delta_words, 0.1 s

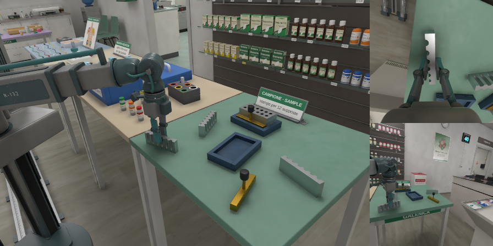R -110 436 725, 0 100 0, 57 0 82, 16. Base. Camera 1340, -3 48 88, 100 7 0

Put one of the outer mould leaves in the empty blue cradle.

R up 9 close 15 B500500500
